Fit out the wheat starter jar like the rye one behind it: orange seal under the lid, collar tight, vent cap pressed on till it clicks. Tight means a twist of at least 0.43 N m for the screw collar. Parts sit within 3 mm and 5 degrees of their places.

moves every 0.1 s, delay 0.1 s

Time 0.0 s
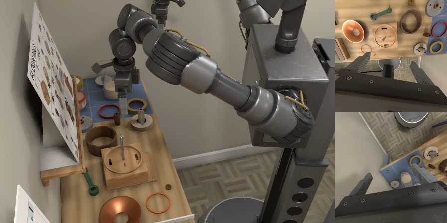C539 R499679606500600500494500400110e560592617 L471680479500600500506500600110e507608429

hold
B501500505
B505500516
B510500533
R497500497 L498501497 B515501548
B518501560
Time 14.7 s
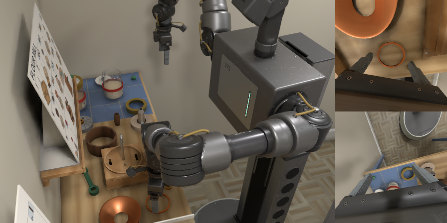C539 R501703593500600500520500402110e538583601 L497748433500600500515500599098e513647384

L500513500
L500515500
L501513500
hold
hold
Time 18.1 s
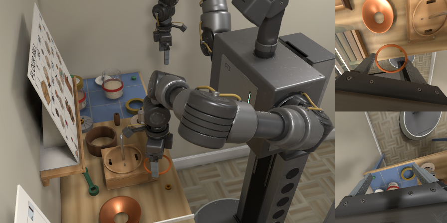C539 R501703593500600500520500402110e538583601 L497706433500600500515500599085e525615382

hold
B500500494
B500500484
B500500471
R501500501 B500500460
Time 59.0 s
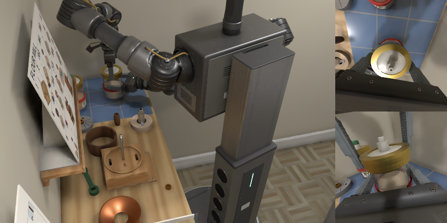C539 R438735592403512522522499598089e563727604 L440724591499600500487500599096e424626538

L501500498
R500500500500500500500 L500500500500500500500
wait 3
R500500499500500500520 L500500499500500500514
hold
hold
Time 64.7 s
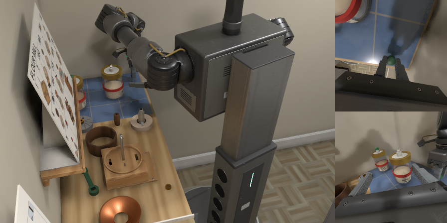C539 R466718576403512520520500598109e576734604 L461747625499600500478500598023e449649572

L488457480e482464479
L485458474e480463474
L483459472
L482460471
R500499500 L482461471
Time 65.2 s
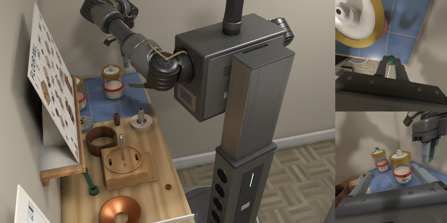C539 R466718576403512519520500598109e576734604 L454725613499600501478499598023e439631560

L482463469
L481467468
L480479467
L481492468
L485500476
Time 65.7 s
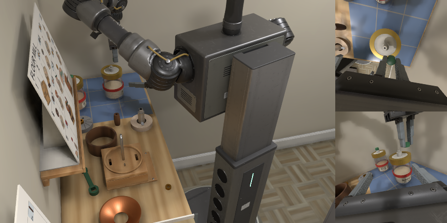C539 R466718576403512519520500598109e576734604 L444710596500600501479499598023e429619542

L491503485
L496502494
hold
hold
hold
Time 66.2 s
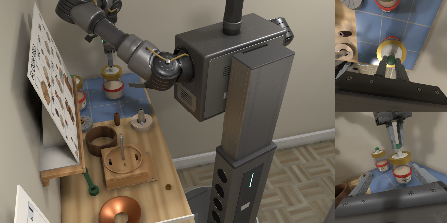C539 R466718576403512520520500598109e576734604 L440710591500600500478500598023e425619535

L500503500
L500505501500500499500
L501506501
L501506500
L500506500
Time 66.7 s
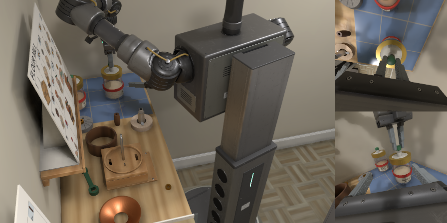C539 R466718576403512520520500598109e576734604 L440712591501600500478500598023e425620535

L500506500
L500506500
L501505500
L500506500
L500508500
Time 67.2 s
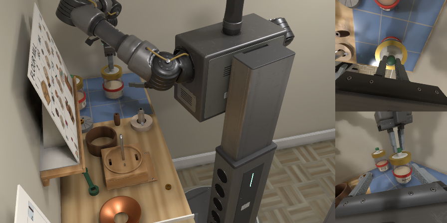C539 R466718576403512520520500598109e576734604 L440714591500600500478500598023e424622536

hold
hold
L500506500
L500505500500500499517
hold
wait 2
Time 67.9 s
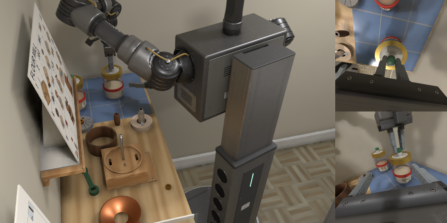C539 R466718576403512520520500598109e576734604 L440715591500600500478500598031e424622536

L500500500500500500500
hold
L501498499500500500530
L501494500
L501487500
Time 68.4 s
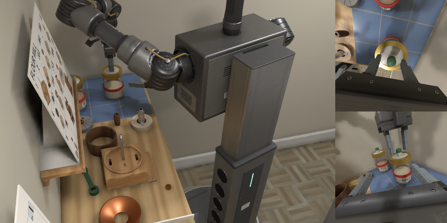C539 R466718576403512520520500598109e576734604 L440715591501600500478500598061e424623536

L505475498
L510466494
L518466488
L524471484e508477489
L521481486e506483492
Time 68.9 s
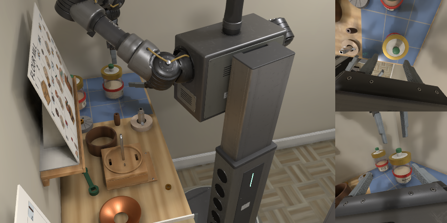C539 R466718576403512520520500598109e576734604 L446701588501600500478500598070e426615532

L514489491
L506495496
hold
L500500500
hold
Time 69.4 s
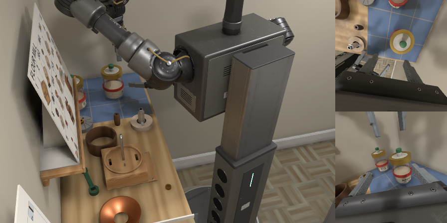C539 R466718576403512520520500598109e576734604 L451697584501600500478500598070e427610529

hold
hold
hold
hold
hold
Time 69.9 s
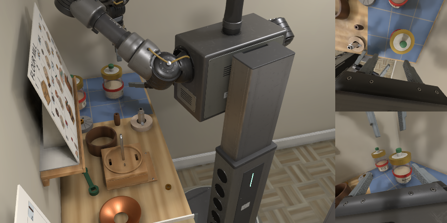C539 R466718576403512520520500598109e576734604 L451697584501600500478500598070e427610529

hold
hold
hold
hold
hold
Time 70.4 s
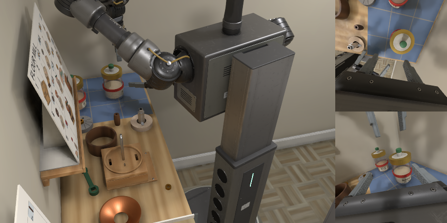C539 R466718576403512520520500598109e576734604 L451697584501600500478500598070e427610529

done
